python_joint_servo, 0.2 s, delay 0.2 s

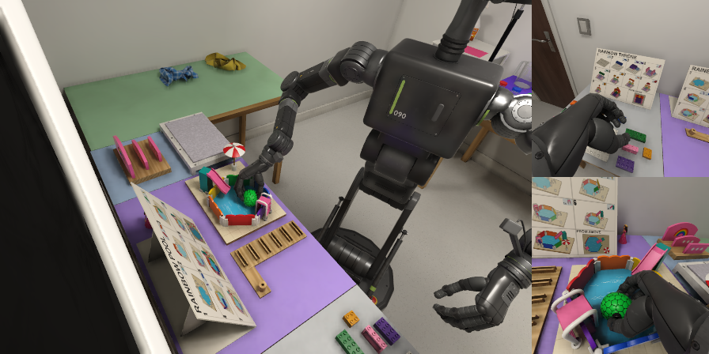R joints -25 49 -7 118 1 -53 101, 354 -367 47, 35 29 -89, 64 -77 0, 40, tips 15 16 125, 21 71 125, 4 71 126, -13 65 122, -27 66 109. L joints 42 70 -48 115 58 -42 75, 487 242 264, 16 -62 -76, -97 -26 0, 18, tips 15 -30 125, 21 -63 125, 4 -63 126, -12 -63 122, -27 -65 109. Torso joints 382. Base. Camera 965 69 884, -61 -38 -70, -58 81 8
right.servo_j([-0.434, 0.857, -0.122, 2.063, 0.021, -0.919, 1.767])
right.gripper.move(0.040)
right.move_thumb(0.015, 0.016, 0.125)
right.move_index(0.021, 0.071, 0.125)
right.move_middle(0.004, 0.071, 0.126)
right.move_ring(-0.013, 0.065, 0.122)
right.move_little(-0.027, 0.066, 0.109)
left.servo_j([0.734, 1.213, -0.844, 2.011, 1.013, -0.735, 1.316])
left.gripper.move(0.018)
left.move_thumb(0.015, -0.030, 0.125)
left.move_index(0.021, -0.063, 0.125)
left.move_middle(0.004, -0.063, 0.126)
left.move_ring(-0.012, -0.063, 0.122)
left.move_little(-0.027, -0.065, 0.109)
torso.move(0.382)
base.move(0.000, 0.000, 0.000)

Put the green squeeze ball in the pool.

right.servo_j([-0.430, 0.854, -0.125, 2.061, 0.020, -0.921, 1.766])
right.move_index(0.021, 0.076, 0.126)
right.move_middle(0.004, 0.076, 0.126)
right.move_ring(-0.013, 0.074, 0.122)
right.move_little(-0.028, 0.076, 0.110)
left.gripper.move(0.017)
left.move_ring(-0.012, -0.064, 0.122)
